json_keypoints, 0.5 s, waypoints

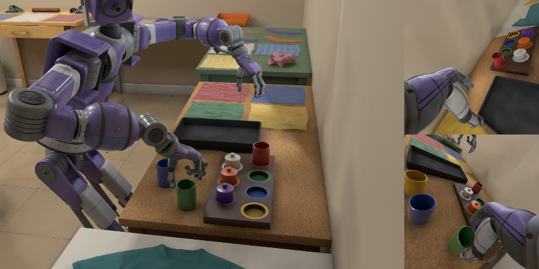R 376 -275 894, 0 -1 -100, 72 70 0, 70, tips 15 5 124, 23 89 125, 6 90 125, -10 40 66. L 519 237 983, 0 0 -100, -82 58 0, 72, tips 15 -3 124, 24 -90 126, 6 -90 126, -10 -40 66. Base. Camera 613 -1281 1541, -16 88 -44, 99 17 -2
{"right": {"points": [376.3, -274.0, 1014.5, 344.1, -305.9, 894.6, 408.8, -243.3, 894.3], "thumb": [15.2, 4.6, 124.1], "index": [23.3, 89.2, 125.4], "middle": [6.0, 90.0, 125.0], "ring": [-9.9, 40.2, 66.2]}, "left": {"points": [519.0, 237.3, 1102.8, 481.3, 264.1, 982.9, 556.6, 210.8, 982.8], "thumb": [14.9, -3.1, 124.4], "index": [23.9, -90.5, 125.8], "middle": [6.4, -90.4, 125.6], "ring": [-9.9, -40.3, 65.9]}, "base": [0.0, 0.0, 0.000]}

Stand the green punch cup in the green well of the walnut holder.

{"right": {"points": [376.7, -273.7, 976.7, 344.1, -306.2, 856.8, 409.9, -242.6, 856.7], "thumb": [15.2, 3.7, 123.8], "index": [23.3, 89.9, 125.4], "middle": [6.0, 90.8, 125.0], "ring": [-9.9, 40.2, 66.6]}, "left": {"points": [519.3, 237.4, 1102.9, 481.5, 264.3, 982.9, 557.0, 210.8, 982.8], "thumb": [15.6, -3.2, 124.5], "index": [23.9, -90.6, 125.8], "middle": [6.3, -90.5, 125.6], "ring": [-9.9, -40.3, 66.0]}, "base": [0.0, -0.1, 0.000]}
